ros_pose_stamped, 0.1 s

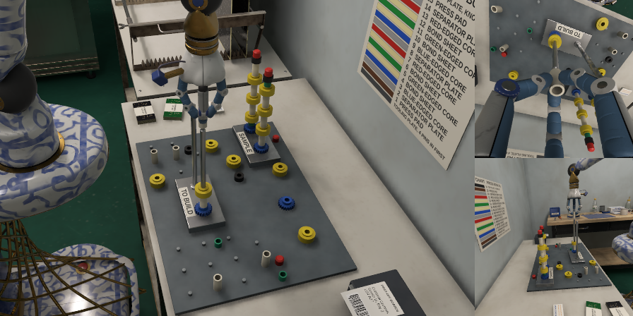R 439 -133 331, 0 0 -100, 13 99 0, 12, tips 0 -10 146, 14 7 146, -13 8 146. Base. Camera 313 -898 913, 19 72 -67, 97 -22 4
pose: {position: {x: 0.4389, y: -0.1332, z: 0.3306}, orientation: {x: 0.064, y: 0.998, z: -0.001, w: 0.001}}
gripper: {position: 0.0118}
thumb: {thumb_x: 0.0000, thumb_y: -0.0104, thumb_z: 0.1459}
index: {index_x: 0.0140, index_y: 0.0073, index_z: 0.1462}
middle: {middle_x: -0.0133, middle_y: 0.0081, middle_z: 0.1459}
base: {forward: 0.0000, left: 0.0000, turn_left: 0.000}

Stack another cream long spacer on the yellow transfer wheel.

pose: {position: {x: 0.4383, y: -0.1340, z: 0.3284}, orientation: {x: 0.064, y: 0.998, z: -0.001, w: 0.001}}
gripper: {position: 0.0000}
thumb: {thumb_x: 0.0000, thumb_y: -0.0003, thumb_z: 0.1411}
index: {index_x: -0.0003, index_y: 0.0004, index_z: 0.1385}
middle: {middle_x: 0.0000, middle_y: 0.0013, middle_z: 0.1390}
